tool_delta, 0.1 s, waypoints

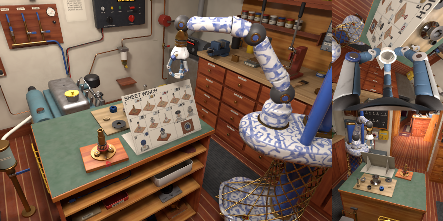R 79 462 1107, -1 100 1, -60 -1 80, 37, tips 0 -27 146, 23 12 146, -23 13 146. Base. Camera 793, 2 53 85, 100 -3 0

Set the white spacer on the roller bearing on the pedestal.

R500501499501500500486t500509497i488493495m512492495 B498505500
